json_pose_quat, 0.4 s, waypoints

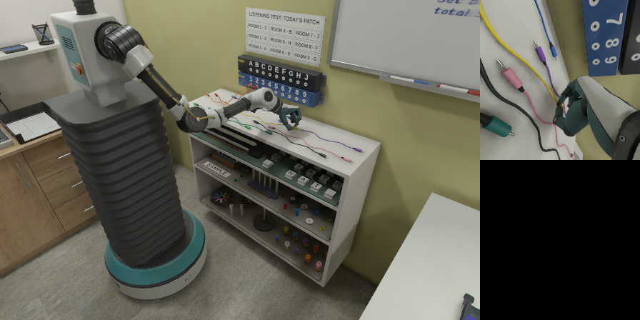R 541 -530 882, 7 -58 -81, 100 7 4, 1, tips 17 35 106, 19 57 108, 7 44 64, -10 41 57, -22 41 52. Base. Camera -459 -1155 1549, 58 57 -58, 68 -73 -3
{"arm": {"position": [0.541, -0.530, 0.882], "rotation": [0.235, 0.654, 0.691, -0.196], "gripper": 0.001, "thumb": [0.017, 0.035, 0.106], "index": [0.019, 0.057, 0.108], "middle": [0.007, 0.044, 0.064], "ring": [-0.010, 0.041, 0.057], "little": [-0.022, 0.041, 0.052]}, "base": [0.000, 0.000, 0.000]}

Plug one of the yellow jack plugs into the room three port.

{"arm": {"position": [0.569, -0.474, 0.923], "rotation": [0.244, 0.517, 0.805, -0.161], "gripper": 0.000, "thumb": [0.018, 0.046, 0.100], "index": [0.021, 0.046, 0.101], "middle": [0.007, 0.045, 0.063], "ring": [-0.010, 0.044, 0.056], "little": [-0.022, 0.042, 0.050]}}
